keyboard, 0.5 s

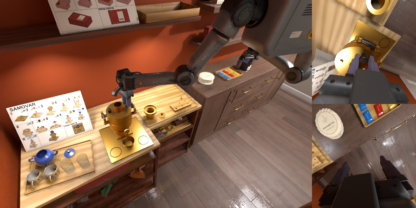R 732 623 1184, -4 99 15, 98 0 21, 94. L -169 695 767, -1 100 -2, 71 0 -70, 30. Base. Camera 1732, 2 67 74, 100 -3 0

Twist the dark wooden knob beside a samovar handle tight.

L> d2 f2 q43 l1
